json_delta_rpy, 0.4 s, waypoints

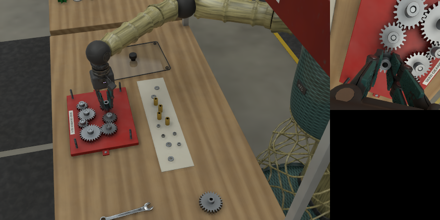R 891 -215 71, 0 1 -100, 99 12 0, 19. Base. Camera 904 879 1090, -16 -69 -71, -98 22 0

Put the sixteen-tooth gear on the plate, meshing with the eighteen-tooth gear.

{"arm": {"position": {"x": -0.1, "y": 0.2, "z": -8.8}, "grip": 0.10}, "base": {"forward": 0.2, "left": 0.0, "turn_left": 0.0}}
